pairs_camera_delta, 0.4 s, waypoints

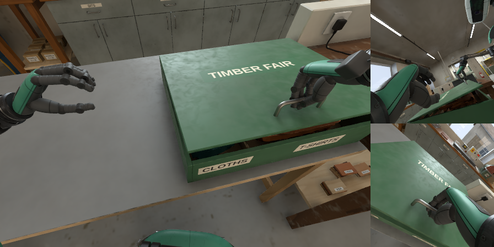R 272 -47 402, 1 62 78, -23 -76 61, 0, tips 15 43 123, 23 49 124, 5 48 123, -13 47 122, -27 56 110. L -208 -57 356, 92 8 38, -31 74 60, 34, tips 15 -22 124, 21 -71 125, 4 -71 125, -12 -72 121, -27 -74 109. Base. Head 5 45. Camera 1291, -1 -62 -79

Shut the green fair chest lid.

R: position x=+1 y=+15 z=+15 rotation rx=+0.1 ry=+0.2 rz=+0.2 thumb thumb_x=+4 thumb_y=+26 thumb_z=-13 index index_x=-4 index_y=-13 index_z=-7 middle middle_x=+0 middle_y=-4 middle_z=-1 ring ring_x=+1 ring_y=-2 ring_z=-1 little little_x=+2 little_y=-4 little_z=-1 | L: position x=+0 y=+0 z=+0 grip=-1 thumb thumb_x=+1 thumb_y=+0 thumb_z=+0 index index_x=+0 index_y=+0 index_z=+0 middle middle_x=+0 middle_y=+0 middle_z=+0 ring ring_x=+0 ring_y=+0 ring_z=+0 little little_x=+0 little_y=+0 little_z=+0 | base forward=+0 left=+0 turn_left=+0.0 | head pan=+0.0 tilt=-0.1
